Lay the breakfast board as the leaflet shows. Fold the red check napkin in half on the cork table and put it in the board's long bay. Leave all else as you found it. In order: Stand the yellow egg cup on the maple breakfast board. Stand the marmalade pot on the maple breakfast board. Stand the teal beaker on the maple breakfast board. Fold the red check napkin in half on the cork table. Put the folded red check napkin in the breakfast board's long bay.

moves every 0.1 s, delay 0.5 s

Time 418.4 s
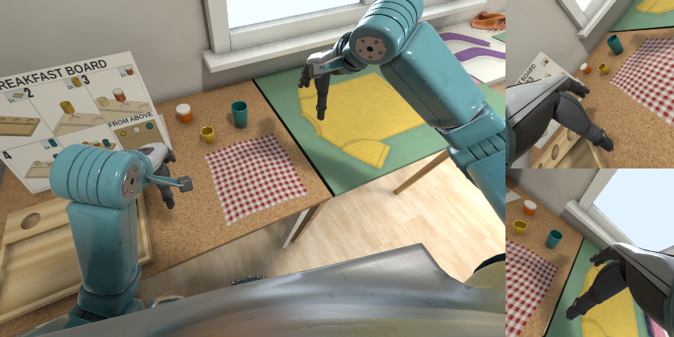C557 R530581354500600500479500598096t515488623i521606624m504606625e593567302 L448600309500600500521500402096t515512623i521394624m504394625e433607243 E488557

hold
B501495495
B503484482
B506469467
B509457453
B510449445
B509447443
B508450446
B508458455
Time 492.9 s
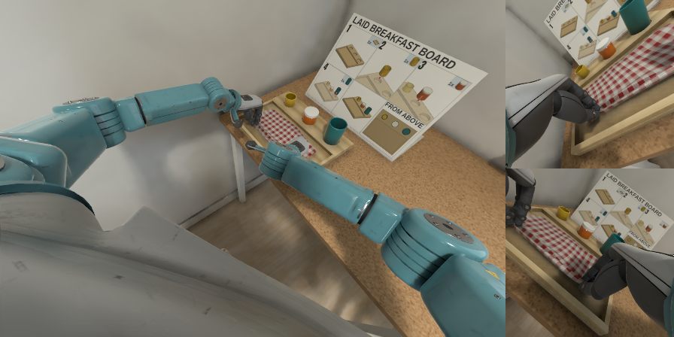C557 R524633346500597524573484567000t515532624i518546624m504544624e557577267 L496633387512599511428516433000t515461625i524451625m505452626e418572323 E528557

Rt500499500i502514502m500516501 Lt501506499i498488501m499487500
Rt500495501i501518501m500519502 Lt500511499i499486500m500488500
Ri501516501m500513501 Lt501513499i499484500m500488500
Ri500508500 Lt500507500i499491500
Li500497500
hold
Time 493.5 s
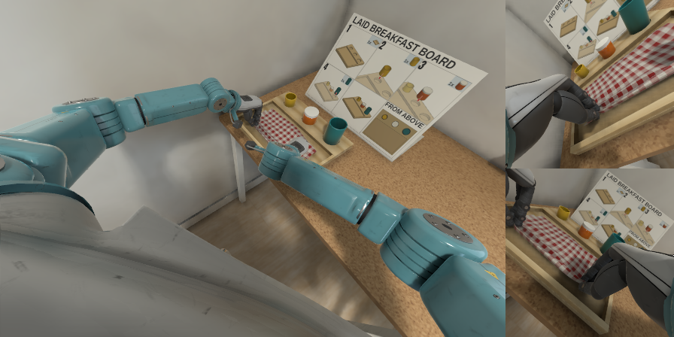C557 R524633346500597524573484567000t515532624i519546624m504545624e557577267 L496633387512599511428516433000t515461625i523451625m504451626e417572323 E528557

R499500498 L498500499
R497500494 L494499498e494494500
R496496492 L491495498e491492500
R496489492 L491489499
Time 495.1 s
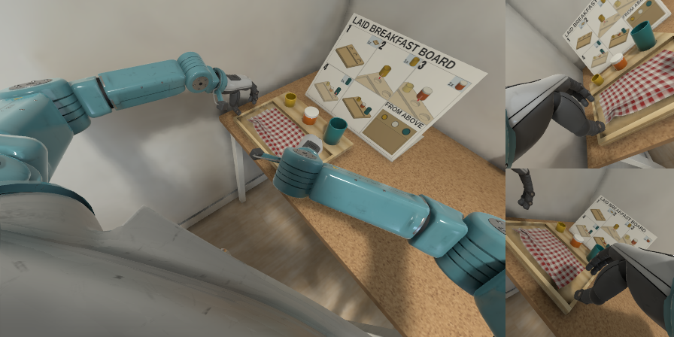C557 R527612331499596527561479576052t515514625i521581626m504580625e577573264 L489612386515598514428520433052t515486624i521419626m504420625e405561323 E528557

hold
hold
hold
hold
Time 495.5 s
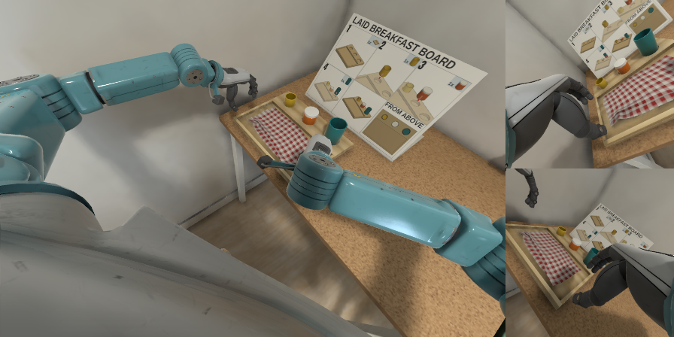C557 R528608327498596528556477580060t515510625i521584625m504584625e582572262 L488608385516598515429522434060t515490624i521416626m504416625e403559322 E528557

hold
hold
hold
hold
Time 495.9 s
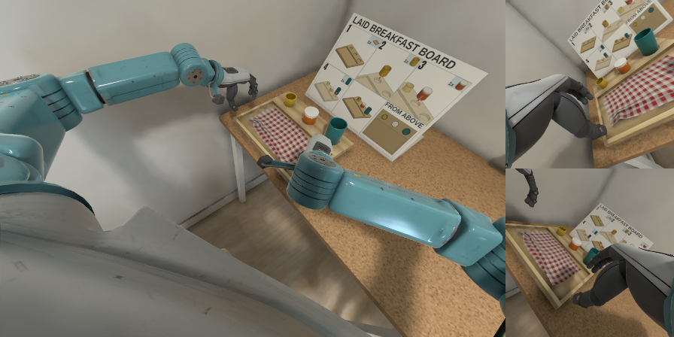C557 R529608327499596528556477580060t515509625i521584625m504584625e582572262 L488608385516598515429522434060t515490624i521415626m504416625e403559322 E528557

hold
hold
hold
hold
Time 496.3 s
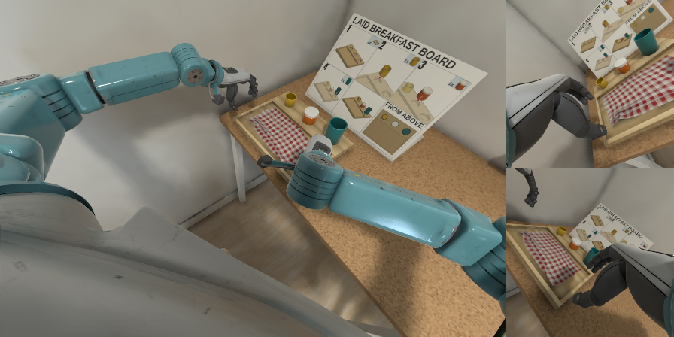C557 R529608327499596528556477580060t515509625i521584625m504584625e582572262 L488608385516598515429522434060t515490624i521415626m504416625e403559322 E528557

done
